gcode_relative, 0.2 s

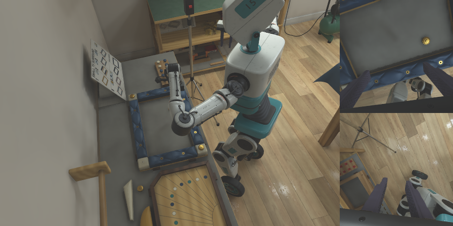R 332 -307 178, 0 0 -100, -98 -19 -1, 44. L 327 309 177, 0 0 -100, 60 -80 0, 128. Base. Camera -253 1059 1242, 42 -49 -76, -83 -55 -10

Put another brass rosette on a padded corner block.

T2 G91 G1 X-2.2 Y23.7 Z-1.5 A0.0 B0.0 C8.2 S88.0
